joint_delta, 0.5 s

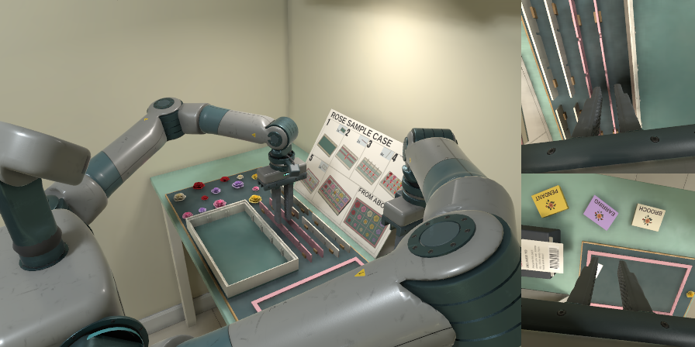R joints 131 36 -126 92 -58 81 -39, 627 -256 173, 0 0 -100, -99 13 0, 34. L joints 104 31 -98 95 -78 88 -35, 629 151 68, 0 0 -100, -99 14 0, 22. Torso joints 528. Base. Camera 76 -582 727, 48 73 -49, 82 -57 -5

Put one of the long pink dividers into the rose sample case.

L495500499502494495502500 B500500500
